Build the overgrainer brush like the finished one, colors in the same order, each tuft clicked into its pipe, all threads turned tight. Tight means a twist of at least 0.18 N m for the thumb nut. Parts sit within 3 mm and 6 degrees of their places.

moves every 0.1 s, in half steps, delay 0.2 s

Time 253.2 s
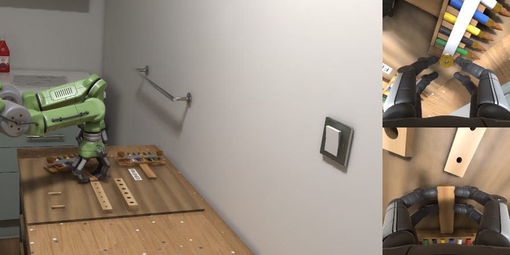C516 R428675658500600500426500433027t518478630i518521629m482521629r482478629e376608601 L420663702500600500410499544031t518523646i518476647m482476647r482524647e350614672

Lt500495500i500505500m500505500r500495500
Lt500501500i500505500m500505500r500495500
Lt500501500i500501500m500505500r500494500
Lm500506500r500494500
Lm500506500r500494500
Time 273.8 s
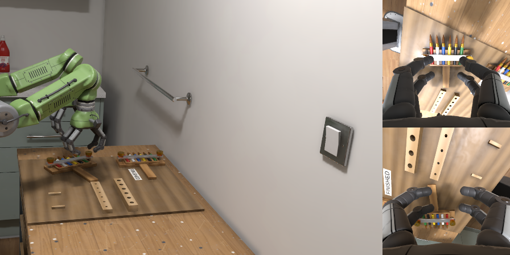C516 R425644641500600500426500433048t519468630i518532630m482532631r482468630e371605590 L401640689500600500575500566049t519532647i518468647m482468647r482533647e331600663

hold
hold
hold
hold
hold
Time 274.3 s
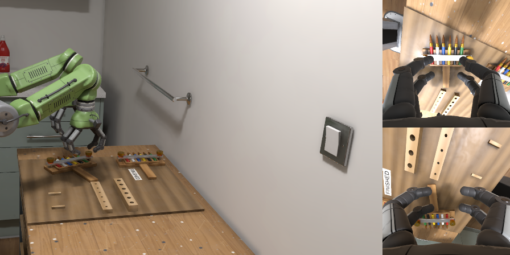C516 R425644641500600500426500433048t519468630i518532630m482532631r482468630e371605590 L400640689500600500575500566049t519532647i518468647m482468647r482533647e331600663

hold
hold
hold
hold
hold
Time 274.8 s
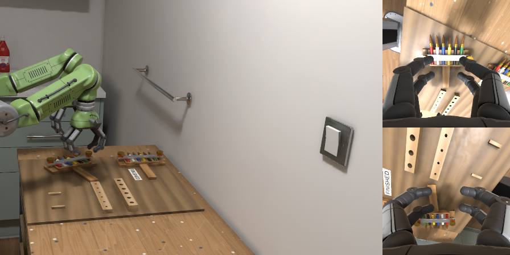C516 R425644641500600500426500433048t519468630i518532630m482532631r482468630e371605590 L400640689500600500575500566049t519532647i518468647m482468647r482533647e331600663

done
